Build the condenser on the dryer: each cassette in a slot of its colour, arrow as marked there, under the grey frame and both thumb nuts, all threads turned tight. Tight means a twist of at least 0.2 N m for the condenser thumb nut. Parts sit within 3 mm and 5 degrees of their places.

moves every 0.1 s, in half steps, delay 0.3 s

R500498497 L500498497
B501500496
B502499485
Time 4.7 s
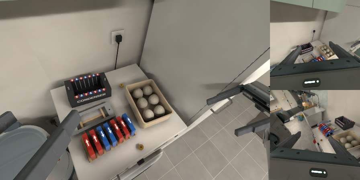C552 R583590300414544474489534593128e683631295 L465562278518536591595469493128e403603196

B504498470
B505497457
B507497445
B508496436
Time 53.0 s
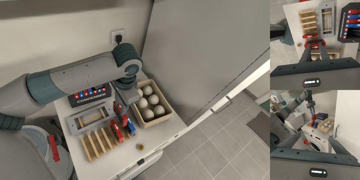C552 R639590286412544519536534587128e724631233 L500626321500600500447500585035e429579280

L404500615506508502500
L404500615507508503500
L404498615507508503500
L402500614506506505500
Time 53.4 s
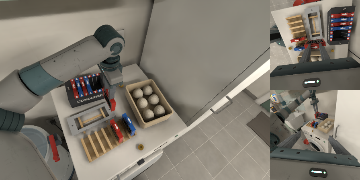C552 R639590286412544519536534587128e724631233 L486625339499600501450499587035e428580280

L404500612506506505500
L415502601505506504500
L429506584505506504500
L453512555
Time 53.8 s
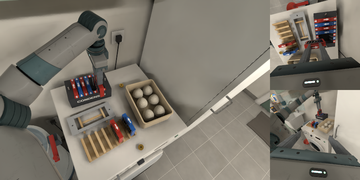C552 R639590286412544519536534587128e724631233 L471625358498600504454496589035e431580283

L473516530
L487516513
L495512503
hold
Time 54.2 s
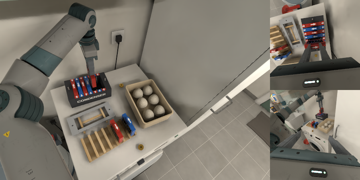C552 R639590287412544519536534587128e724631233 L461627370497600505456494590035e437580288

hold
hold
hold
L500504497e500496497
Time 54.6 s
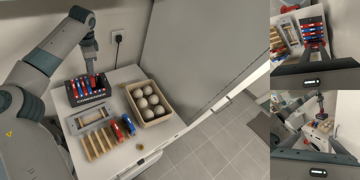C552 R639590286412544519536534587128e724631233 L460629372497600506457493590035e437581288

L500510497
L501516496
L501522496
L502524494
L502524494
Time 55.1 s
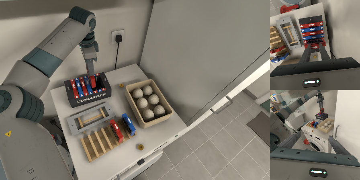C552 R639590286412544519536534587128e724631233 L460630372497600506456493590035e437581288

L502522491
L502522491
L502524494500500497500
L500526497497500497500
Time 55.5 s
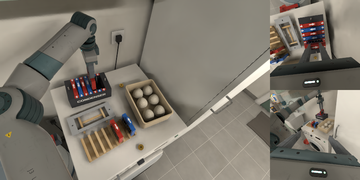C552 R639590287412544519536534587128e724631233 L460634371497600506457493590035e436582288

L497534503493500497500
L496542505491500495500
L496552505491500495500
L497558503
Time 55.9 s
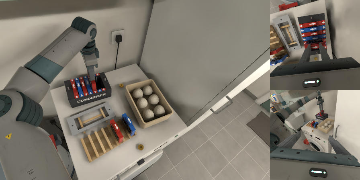C552 R639590286412544519536534587128e724631233 L460639371498600505456495590035e435585288

L497558500497500497500
L498554499
L498542499
L500530497
